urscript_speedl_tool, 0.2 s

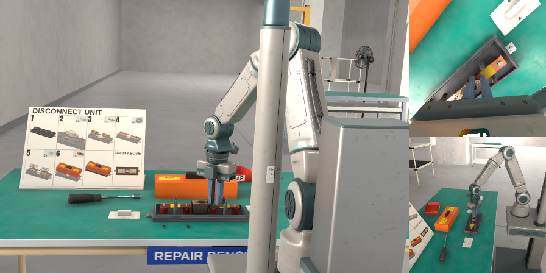R 47 440 1313, -1 100 0, 85 1 -53, 13. Base. Camera 1339, 1 18 98, 100 -4 0

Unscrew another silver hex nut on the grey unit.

speedl(in_tool([0.006, 0.014, -0.002, -0.03, 0.00, 1.95]), a=5)
rq_move(225)
set_base([0.000, 0.000, 0.00])
